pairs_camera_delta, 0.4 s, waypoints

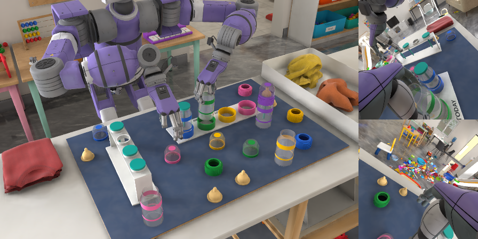R -25 22 1111, 4 81 59, 43 52 -74, 88, tips 15 -5 125, 23 99 126, 7 98 126, -10 40 66. L 99 -84 1301, 4 80 59, 67 -46 58, 51, tips 15 -13 124, 24 -80 125, 6 -79 125, -10 -43 56. Base. Camera 841, -4 -81 -58

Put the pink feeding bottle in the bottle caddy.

R: position x=-38 y=+107 z=-122 rotation rx=+0.6 ry=+17.9 rz=+12.8 grip=+1 thumb thumb_x=+0 thumb_y=-1 thumb_z=+0 index index_x=+0 index_y=+0 index_z=+0 middle middle_x=+0 middle_y=+0 middle_z=+0 ring ring_x=+0 ring_y=+0 ring_z=+0 | L: position x=+0 y=+0 z=+0 rotation rx=+0.1 ry=+0.1 rz=+0.2 grip=-14 thumb thumb_x=+1 thumb_y=-13 thumb_z=-2 index index_x=-1 index_y=+7 index_z=-1 middle middle_x=+0 middle_y=+7 middle_z=-1 ring ring_x=+0 ring_y=+1 ring_z=+1 | base forward=+0 left=+0 turn_left=+0.0
